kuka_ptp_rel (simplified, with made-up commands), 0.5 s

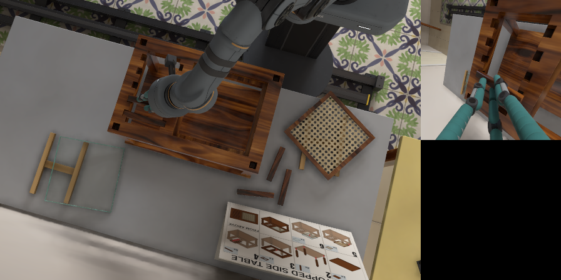R joints 35 -7 33 100 -57 47 -66, 521 -423 280, -1 -52 -86, -86 44 -26, 21. Torso joints 790. Base. Camera 735 -178 1350, -15 -4 -99, -27 96 0

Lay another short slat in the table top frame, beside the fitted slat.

PTP_REL {A1 -0.38, A2 0.05, A3 1.08, A4 1.40, A5 -4.30, A6 -1.64, A7 5.69}
GRIP(0.4)
